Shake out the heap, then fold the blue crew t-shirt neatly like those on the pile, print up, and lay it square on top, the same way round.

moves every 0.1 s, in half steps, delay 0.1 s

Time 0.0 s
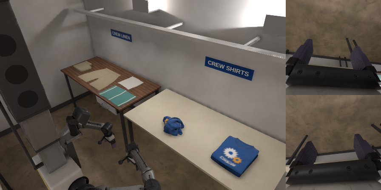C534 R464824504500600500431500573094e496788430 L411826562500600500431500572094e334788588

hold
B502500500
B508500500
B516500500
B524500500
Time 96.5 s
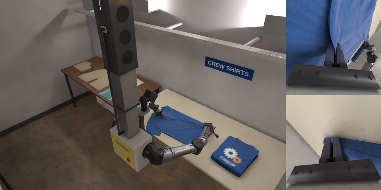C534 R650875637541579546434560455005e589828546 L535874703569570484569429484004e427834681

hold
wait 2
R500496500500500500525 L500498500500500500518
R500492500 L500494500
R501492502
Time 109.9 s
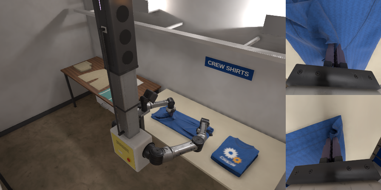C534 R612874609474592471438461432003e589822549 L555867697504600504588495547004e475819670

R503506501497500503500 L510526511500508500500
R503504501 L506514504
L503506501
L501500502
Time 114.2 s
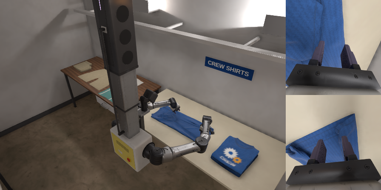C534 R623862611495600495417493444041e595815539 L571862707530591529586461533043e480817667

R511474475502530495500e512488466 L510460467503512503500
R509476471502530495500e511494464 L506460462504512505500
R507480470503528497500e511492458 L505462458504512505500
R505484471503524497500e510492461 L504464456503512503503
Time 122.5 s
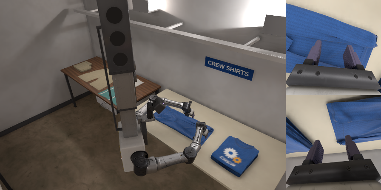C534 R618851600527592530426500567056e568815514 L601849670534588533579492439056e508805682

R485500537500494500500 L469500532500494500500 B500500483
R486500534502494499500 L472500531500494500500 B500500484
R488500534502494499500e491494529 L474500528500494500500 B500500485
R489500529500494500500e490492527 L476500527500494500500 B500500486
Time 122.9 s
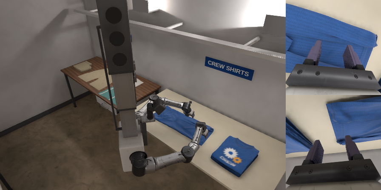C534 R618851600528591530426500568056e564815516 L601849670534588532579492439056e509806683

R490498527500494500500e492492526 L477500525500494500500 B500500488
R491502524500496500500 L481500524 B500500489
R491502522500496500500 L481500519500496500500 B500500490
R492498520 L484498516500496500500 B500500491
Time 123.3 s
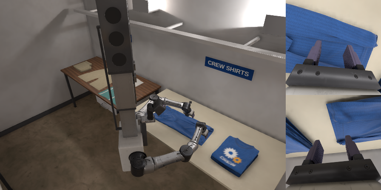C534 R618852600527591530426500568056e561813518 L601849670534588532578492438056e509805684

R495498516500498500500 L488500515 B500500492
R496500514 L491500511500498500500 B500500493
R497500510500498500500 L491500510 B500500495
R496500508 L494502506500498500500 B500500497
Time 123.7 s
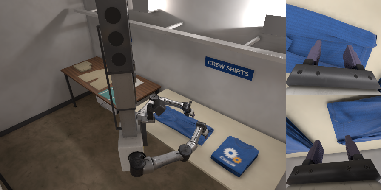C534 R618851600528591530427500568056e559813519 L601849669534588532578492438056e510805685

R498500505500498500500 L496502506 B500500498
L499500503
hold
hold
R500504500 L500506500
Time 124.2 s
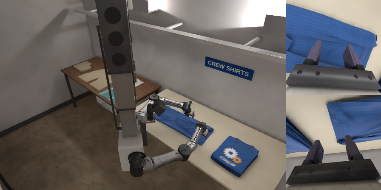C534 R618851600527591530426500568056e559813519 L601849670534588532579492439056e509805685

R500518500e500518500 L500518500e500518500
R500536500e500536500 L500536500e500536500
R499550498e500548500 L498548501e500548500
R499548498e500544500 L498548501e500542500
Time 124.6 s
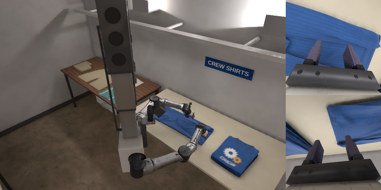C534 R618857600527591530426500568056e559817519 L601854670534588532579492439056e510809685

R500542500e500540500 L500544500e500538500
R501538502e500538500 L502536499e500538500
R500524500e503530501 L500524500e501534502
hold
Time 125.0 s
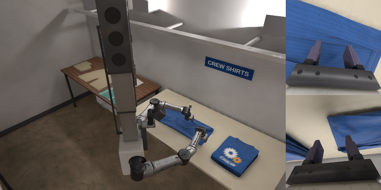C534 R618866600527591530426500568056e558826519 L601863670534588533579492439056e510818685

L500500500
hold
hold
hold
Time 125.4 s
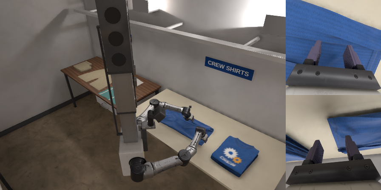C534 R618866600527591530426500568056e559827519 L601863670534588533579492439056e509820685

R499502503 L518498490501502502500
R499502503498500501500 L542494479501504504500
R499500504 L563490468499504504500
R501500502498500501500 L571490461500504506500
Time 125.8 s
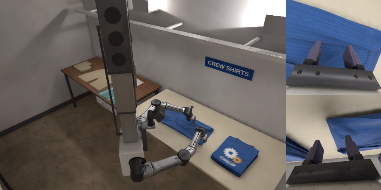C534 R618866601527592529426500568056e558827520 L607863667533589532578494437056e514820683

R499500503499500503500 L577494454501506508500
R499502503499500503500 L581496453503506508500
R499502504497500503500 L581498453502506506500
L580500451502506506500
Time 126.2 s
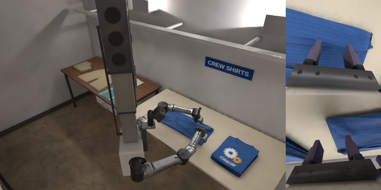C534 R618866601526592529427500568056e558827522 L621862659530590531576498435056e530820671

R498502505 L580506451
R499504503498500501500 L580512449
L574518451
R501504502 L567522456
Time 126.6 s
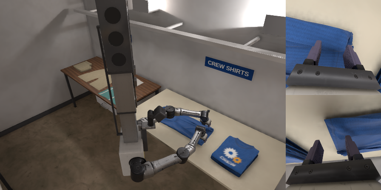C534 R617867602525593527426500568056e557827524 L640863647528591531574500433056e545820653

L554522467
L540518474
R500502500498500501500 L521510487
hold
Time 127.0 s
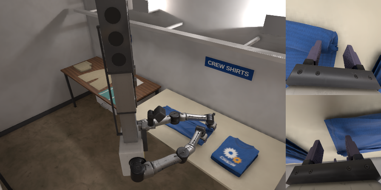C534 R617867602525593527426500568056e556827525 L650867640528591531574500433056e555823633

R499500503
hold
R500502500503500501500 L501502502
R498510501506500506500 L503510501507500502500
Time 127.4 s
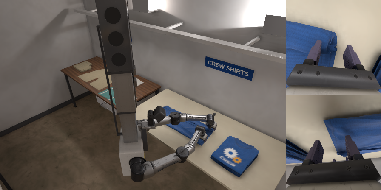C534 R617867602524593526426500568056e556827526 L650867641528591531574500433056e556823632

R495520504510500511503 L502520506514500504503
R496530506510500511500 L501530504514502504500
R497536503507500508500 L501534502510500503500
R497536503 L499534503505500502500
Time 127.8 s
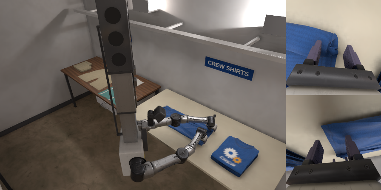C534 R617872603518593532427491567059e555829526 L651872641527588538573507432056e557825628

R498532501 L500532500
R500524500 L500526500
R500516500 L500516500
L500512500
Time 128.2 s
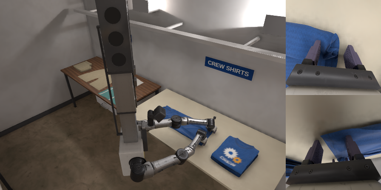C534 R616877603517593532427490567059e555833527 L651877642526588540573509433060e557828625

R498510501501500502491 L498512501500500500491
R497510503 L494512502
R494510506503500501483 L493512504499500498482
R490510508 L490512508
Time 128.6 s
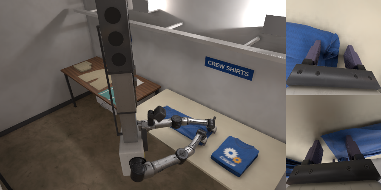C534 R617877603517593532427491568059e554833527 L650877642525588541573510433056e557828625

R489510510503498501475 L489512506497500499483
R484510514 L489512506
R481508513503498501490 L489514506497500499490e495496516
R484508510503500501490 L487514506
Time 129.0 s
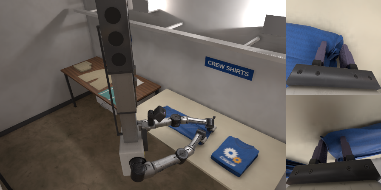C534 R616878605517593532427490568034e554833528 L649877643526588540573510433031e556828629

R487508506502500499490 L489514506497500499490
R489508504500500500490 L488514508
R489510504500500500490 L487514506500500500490
R489510506500500500491 L486516509500500500491
